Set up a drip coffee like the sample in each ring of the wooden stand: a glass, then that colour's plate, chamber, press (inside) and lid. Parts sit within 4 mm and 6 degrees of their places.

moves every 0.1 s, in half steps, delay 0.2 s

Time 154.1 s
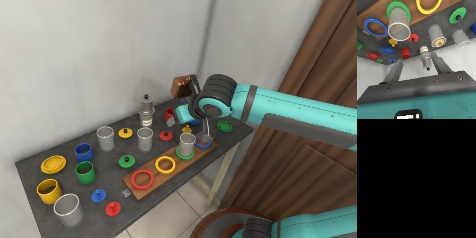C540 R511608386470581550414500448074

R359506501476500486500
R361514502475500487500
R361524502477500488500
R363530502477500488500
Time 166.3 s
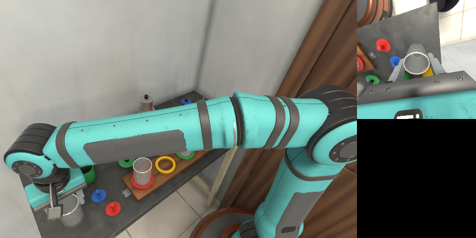C540 R442638318500600500424500435057

R540402530
R563400546
R581408559
R593422570
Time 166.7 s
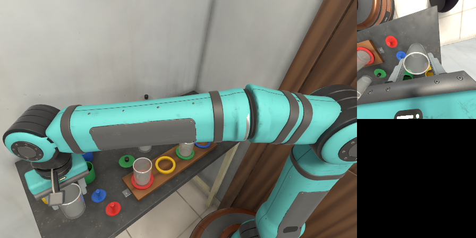C540 R446626321500600500424500435057

R599432575
R604442579
R605450580
R607456581
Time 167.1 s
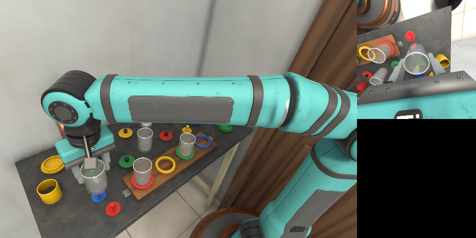C540 R460614332500600500424500435057

R608464583
R610470584
R610476584
R610490584
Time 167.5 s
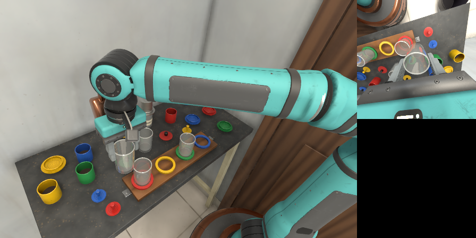C540 R477607345500600500424500435057

R605504580
R596530572
R583554560
R562580545
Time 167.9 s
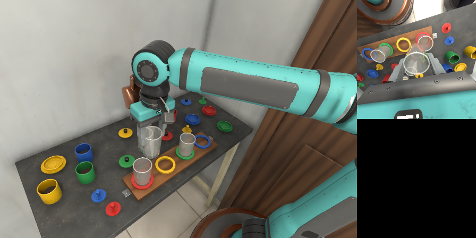C540 R494606359500600499424499435057

R544596532
R526592519
R513574509
R506544502
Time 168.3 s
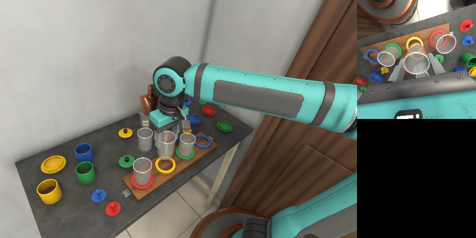C540 R504619367500600500424500435057

hold
hold
hold
hold
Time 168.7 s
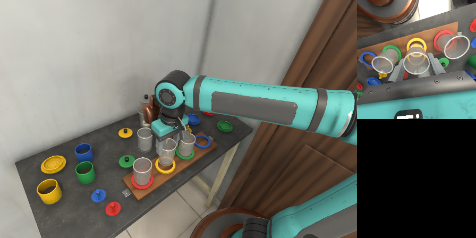C540 R505627367500600500424500435057

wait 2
R501508498
R501518498
R501526498
R501526498
R501522498
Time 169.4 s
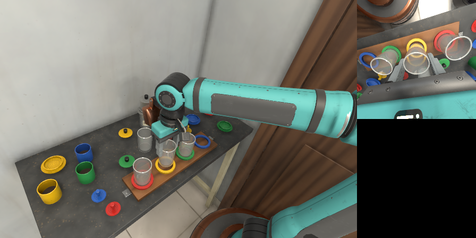C540 R505629367500600500424500435057

R503518497
R501514498
R501508498
R501504498
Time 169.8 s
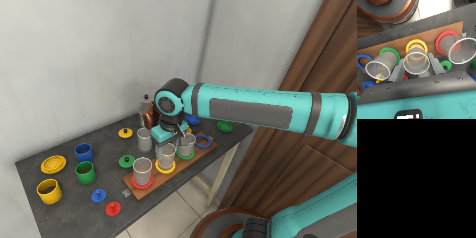C540 R505633367500600500424500435057

R501500498
hold
hold
R501498498500500500517
hold
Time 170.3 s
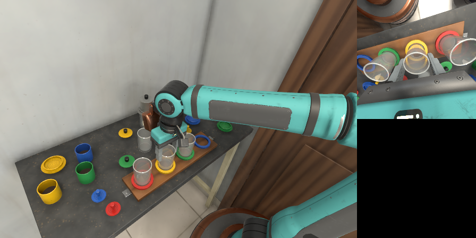C540 R505634367500600500424500435057

hold
hold
R503486500
R503466500
R499446502
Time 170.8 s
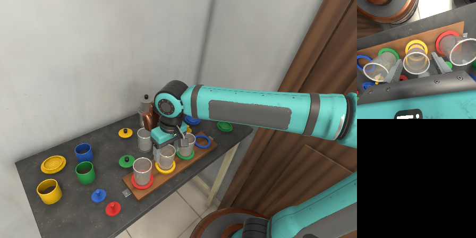C540 R505634367500600500424500435074

R493434508
R482440521
R466452537
R447472555
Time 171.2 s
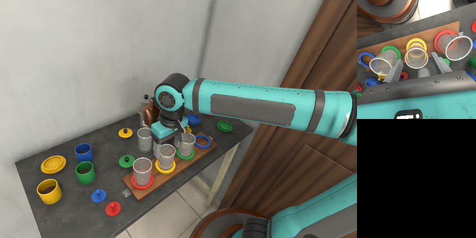C540 R505627368500600500424500435074

R432490573
R423502584
R419512588
R429520576
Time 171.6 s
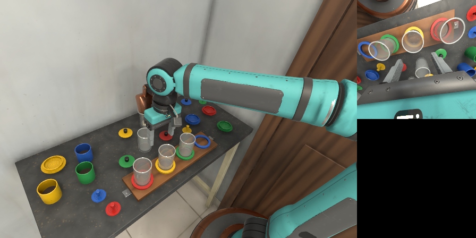C540 R497621375500600500424500435074

R450528555
R473526532
R488514514
R496504505
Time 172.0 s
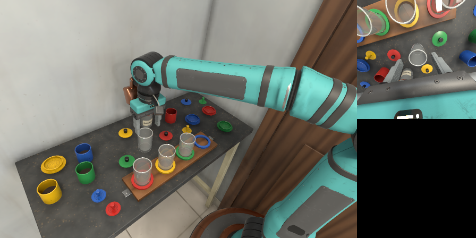C540 R485625388500600500424500435074

hold
hold
hold
hold
hold
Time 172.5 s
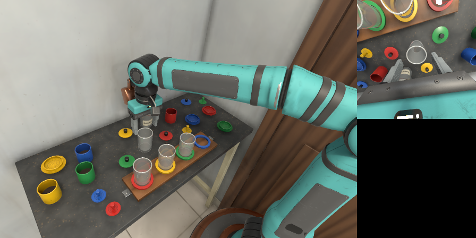C540 R483627390500600500424500435074

R503520500
R501540498
R501552498
R501550498
R503540500
R503528500
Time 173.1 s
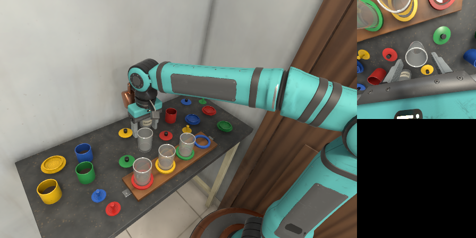C540 R483632390500600500424500435074

R503516500
hold
hold
hold
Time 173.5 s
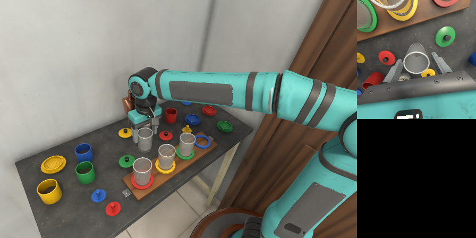C540 R483638390500600500424500435074

R501498498500500500460
R501498498500500500460
R503498500500500500460
R503498500500500500490
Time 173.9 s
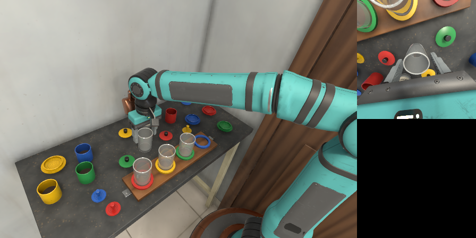C540 R483638390500600500424500435060

R503494500502500501490
R503474500502500501490
R507448501
R520418501
R537398506500502500500
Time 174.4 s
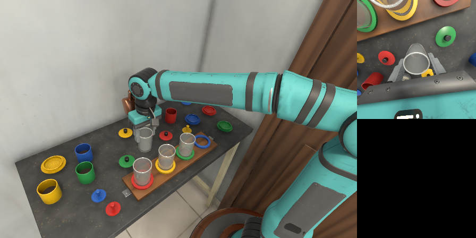C540 R483637390500600500424500435058

R560392510500504500500
R580396514500508500500
R601410517500508500500
R614422519500510500500
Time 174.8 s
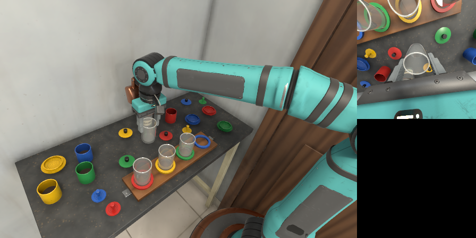C540 R488623391500600500424500435058

R625434521500510500500
R631444521500512500500
R633456521501510498500
R631470522501510498500
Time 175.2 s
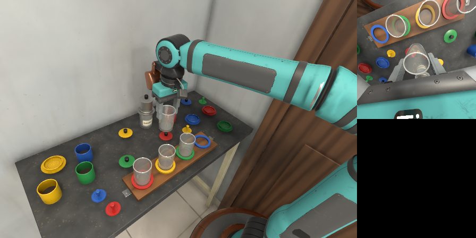C540 R505610394499600500420499439058

R621490520500510497500
R610512518499510497500
R594538515501508498500
R575560513501506498500
